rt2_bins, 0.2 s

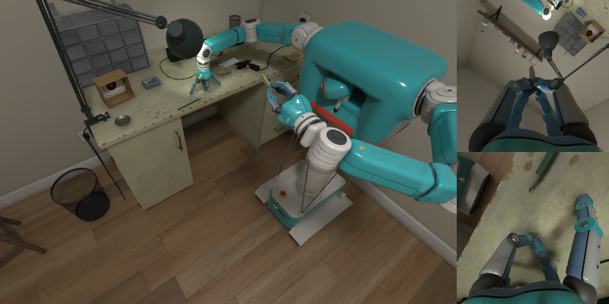R 362 -591 761, -1 0 -100, -8 -100 1, 0, tips 0 -2 122, 82 0 119, 0 3 122, -85 0 117. L 488 10 1164, -14 -99 4, 14 -6 -99, 4, tips 0 9 123, 5 0 123, 0 -8 123, -5 0 123. Camera 881 372 1540, -37 -52 -77, -82 57 1

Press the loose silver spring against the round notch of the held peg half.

0 128 128 128 128 128 128 254 128 125 128 128 128 128 128 130 128 128 128 128 128 128 128 128 128 128 255 128 128 128 128 128 128 128 128 127 128 128 128
